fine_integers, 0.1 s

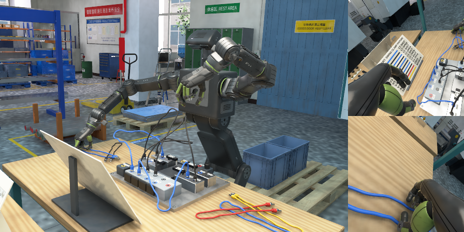R 534 -439 -1, -1 1 -100, 100 0 -1, 12, tips 17 28 106, 18 66 108, 6 43 75, -10 40 66, -22 39 60. L 542 368 407, -14 -18 -97, -77 63 0, 33, tips 15 -23 125, 23 -71 126, 7 -71 125, -10 -41 66, -22 -39 59. Base. Camera 1359 1123 612, -68 -70 -23, -72 69 3
53431,-43880,-84,-22132,-22144,-47,1159,1687,2788,10628,1754,6572,10766,636,4322,7458,-1010,4023,6577,-2162,3901,5971,54216,36774,40713,12505,-26462,1527,3335,1542,-2261,12462,2331,-7110,12575,662,-7082,12515,-979,-4060,6564,-2151,-3866,5939,0,0,0

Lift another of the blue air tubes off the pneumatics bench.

53433,-43866,-214,-22127,-22145,-46,1170,1691,2781,10629,1750,6577,10769,635,4326,7472,-1011,4022,6533,-2129,3900,6041,54189,36769,40720,12503,-26462,1534,3333,1555,-2268,12464,2413,-7147,12561,648,-7036,12460,-979,-4060,6568,-2143,-3872,5907,9,4,1
